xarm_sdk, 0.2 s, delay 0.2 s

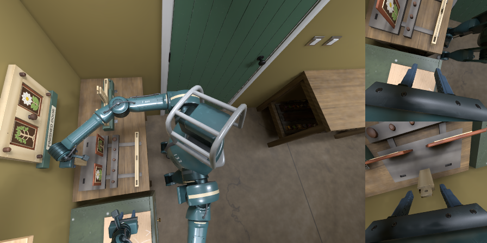R 636 -32 190, 18 -1 -98, 6 100 0, 68. L 370 269 214, -1 -35 -94, -100 1 1, 44. Base. Camera 208 142 1132, -17 -32 -93, -98 14 13
right.set_servo_cartesian([636.4, -32.1, 189.6, 179.9, 10.3, 176.7])
right.set_gripper_position(524)
left.set_servo_cartesian([370.0, 269.0, 213.9, 179.4, -20.5, -90.3])
left.set_gripper_position(342)
base.move(0.0, 0.0, 0.0)

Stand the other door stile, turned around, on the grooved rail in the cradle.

right.set_servo_cartesian([638.6, -32.5, 172.8, 179.6, 9.9, 177.2])
right.set_gripper_position(431)
left.set_servo_cartesian([370.0, 269.0, 213.8, 179.4, -20.5, -90.3])
